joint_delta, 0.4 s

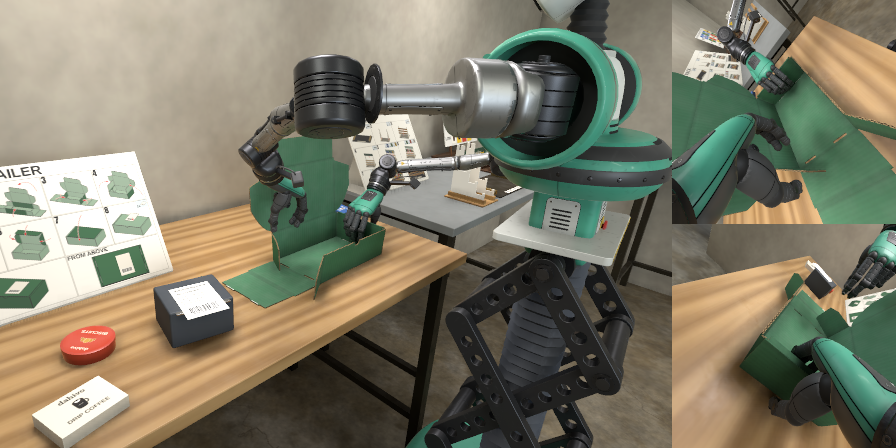R joints 41 31 -53 72 -90 65 106, 475 -94 809, 0 9 -100, -2 100 9, 35, tips 15 24 125, 21 73 126, 4 75 125, -12 72 121, -27 73 109. L joints 93 49 -114 82 132 -45 -88, 524 189 917, 21 0 -98, 6 100 2, 50, tips 15 -14 124, 24 -79 125, 7 -79 125, -10 -40 66, -22 -39 59. Torso joints 332. Base. Camera -142 920 1308, 54 -76 -36, -80 -60 6

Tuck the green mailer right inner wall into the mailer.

R501498498501498499504496t500500500i500497500m500496500r500500500l500501500 L500500500500500500500501t500500500i500500500m500500500r500500500l500500500 B500500500
